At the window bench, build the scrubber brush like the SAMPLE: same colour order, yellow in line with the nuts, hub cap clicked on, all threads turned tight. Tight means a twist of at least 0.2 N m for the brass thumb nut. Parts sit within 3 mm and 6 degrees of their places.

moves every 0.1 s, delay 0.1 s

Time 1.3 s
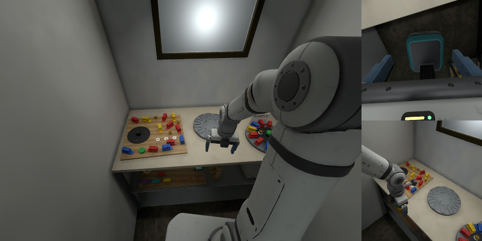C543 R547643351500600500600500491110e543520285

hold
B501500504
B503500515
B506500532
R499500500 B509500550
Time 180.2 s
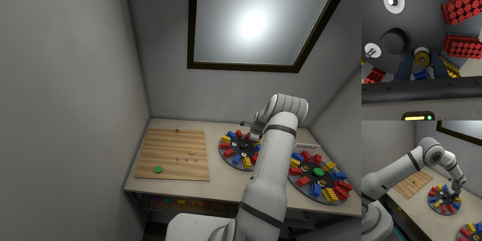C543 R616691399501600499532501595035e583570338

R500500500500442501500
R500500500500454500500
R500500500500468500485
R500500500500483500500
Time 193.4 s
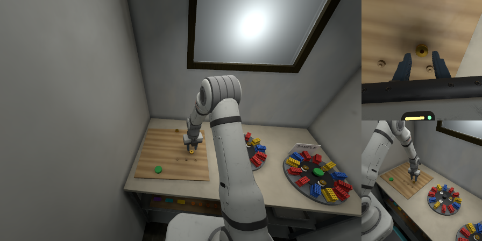C543 R518690387500600500598500518038e527553336

R500517500
R500512500
R500508500
R500504500
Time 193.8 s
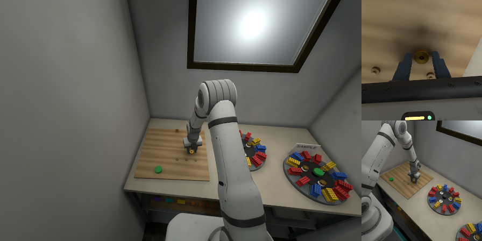C543 R518696387500600500598500518038e527558339

R500502500500500500483
hold
hold
hold
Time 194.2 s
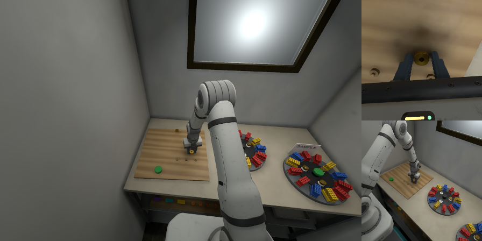C543 R518697387500600500598500518031e527559340

hold
R500500500
hold
R500500500500500500493
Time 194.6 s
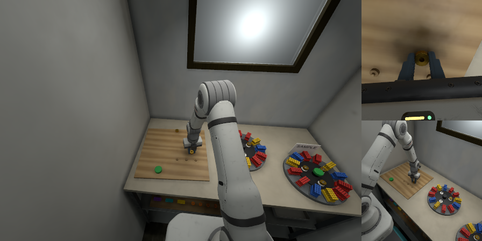C543 R518697387500600500598500518025e526559340

R500500500500500500504
hold
hold
R500492500
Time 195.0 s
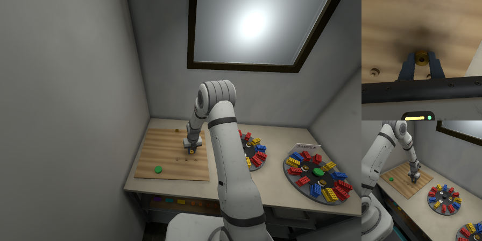C543 R518697387500600499598500518025e526559340

R502484500500499500500
R511478501500494500500
R521476503500488500500
R532479506500479500500
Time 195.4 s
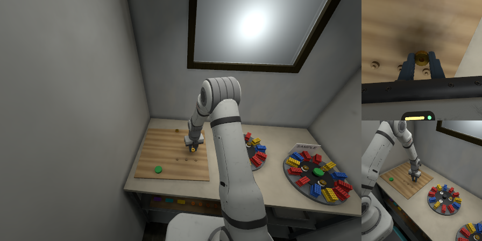C543 R521690387500600500597500524025e528555337

R538484507500471500500
R538488507500467500500
R536491507500466499500
R534493506500466499500
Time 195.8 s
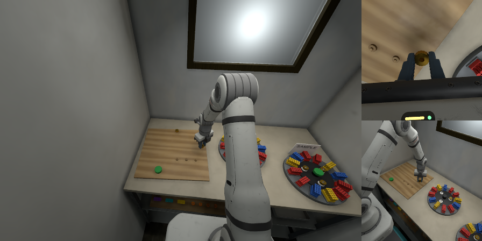C543 R537684390500600500579500562025e537551335

R532494506500465500500
R531495505500465500500
R530496505500465500500
R530497506501466499500
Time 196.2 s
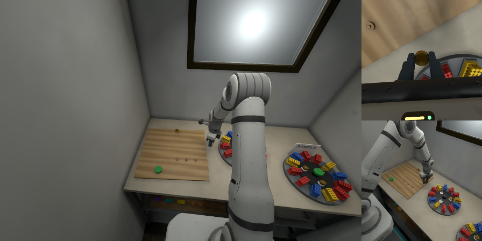C543 R550682393500600500538500592025e545551334

R530497506501466499500
R530497505500465500500
R530498505500465500500
R531499506500465500500
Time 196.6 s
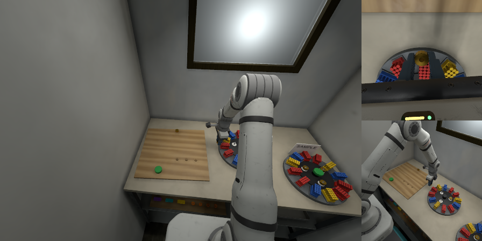C543 R563680395500600500488500599025e552552334

R532499506500465499500
R534500506500466499500
R536501506500466500500
R537503506500469500500
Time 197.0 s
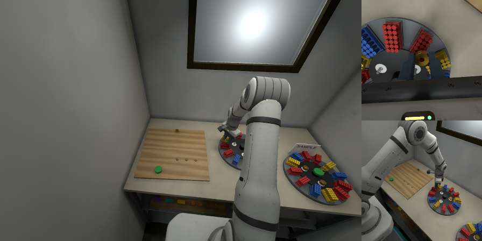C543 R577680398501600500441500581025e560554335

R535504506501474500500
R527507505501481500500
R518509504500488500500
R509506502
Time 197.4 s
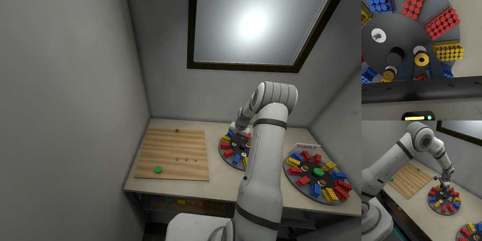C543 R590683400500600501417499556025e568559336

hold
hold
hold
R500500500
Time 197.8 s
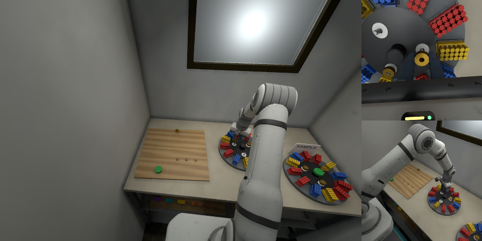C543 R592684401500600501416500554025e569561337

R500502501
R500504501
R500505501
R500505500
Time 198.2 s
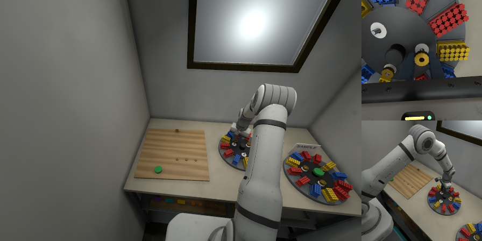C543 R592685401500600501416500555025e569562338

R500505499
R500506499
R500506500
R500505500
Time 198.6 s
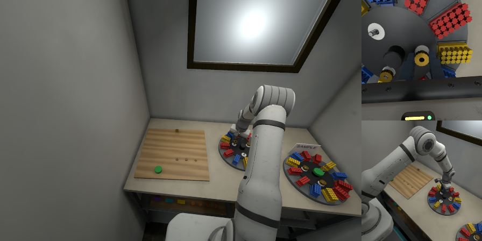C543 R592688401500600501416500555025e570563339

R500504500
R500505500
hold
hold
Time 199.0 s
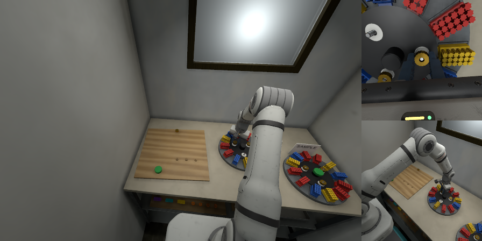C543 R592690401500600501416500555025e570565340

R499501500500524500500
R499501500500549500500
R499501500500560500500
R499501500500562501500
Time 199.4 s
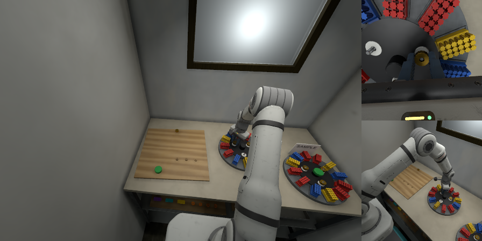C543 R592690401501600501448500586025e570565340

R499501500500562501500
R499501501500561501500
R499501501501561500500
R499501501501562500500
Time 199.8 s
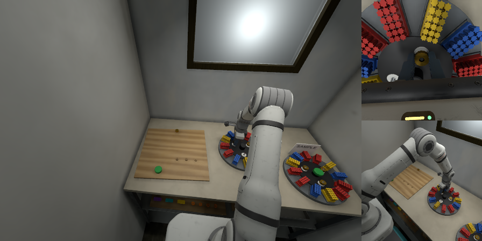C543 R592690401501600500535499594025e570565340

R499501501501562501500
R500501501501561501500
R500501501501561501500
R500501501500561501500
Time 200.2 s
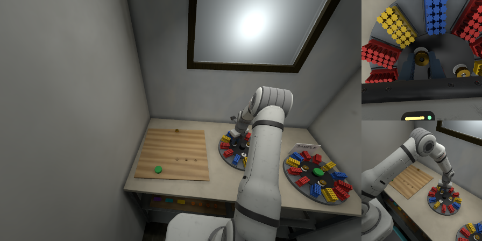C543 R592690401501600501595499531025e570565340

R500501500500561501500
R500501500501561501500
R500501500501562501500
R500501500500562501500
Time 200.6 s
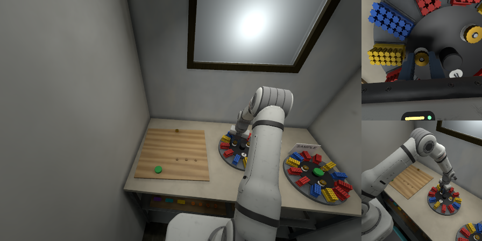C543 R592690401501600501584500445025e570565340

R500501500500561501500
R500501500501561501500
R500501500501561500500
R500501500500561500500
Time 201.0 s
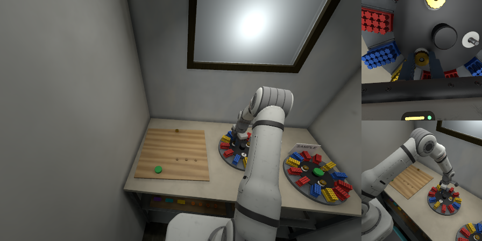C543 R593690401500600501509501400025e570565340

R500501499500561501500
R500501499501561501500
R500501499501561500500
R499501499500561500500
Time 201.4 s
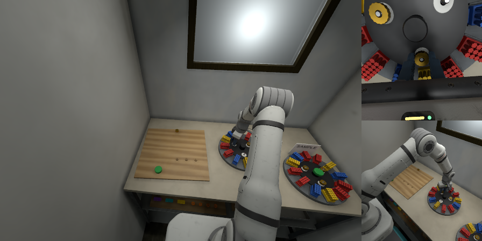C543 R592690401500600501428501431025e570565340

R499501499500556500500
R499501499500548500510
R499501500500529501500
R499501500500511500500
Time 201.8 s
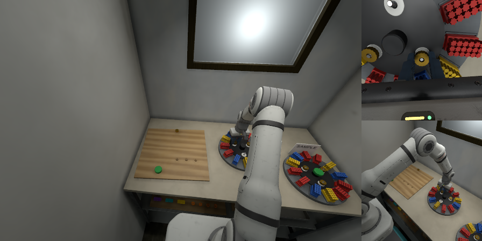C543 R592690401500600501400500499025e570565340

R500501500
hold
hold
hold
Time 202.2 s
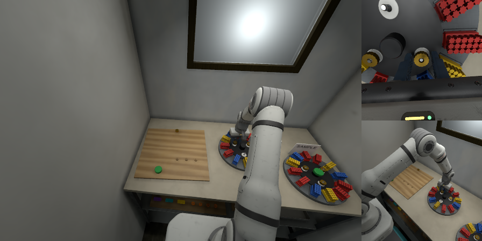C543 R592690401501600501400501504035e570565340

R500500499500475500500
R500500499500451500500
R500499500500441500500
R500499500500440500500
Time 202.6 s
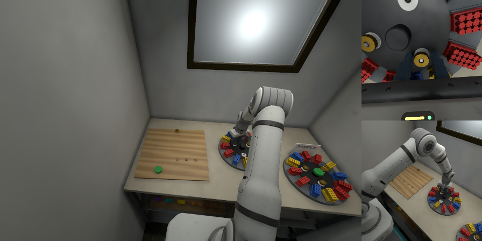C543 R592690401500600501409501459035e570565340

R500500500500440500500
R500500500500440500500
R500500500500440499500
R500500500500440499500
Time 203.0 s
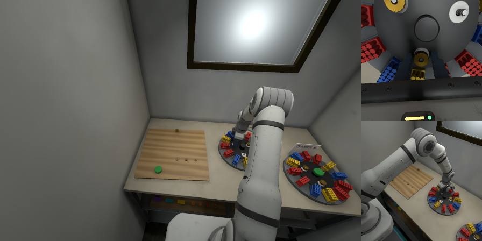C543 R592690401500600501474501404035e570565340

R500500500500440500500
R500500500499440500500
R500500500500440499500
R499499500500440499500
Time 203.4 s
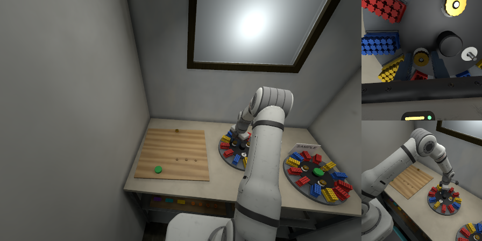C543 R592690401500600501558500418035e570565340

R500499500500440500500
R500500500499440500500
R500500500500440499500
R500500500500440499500
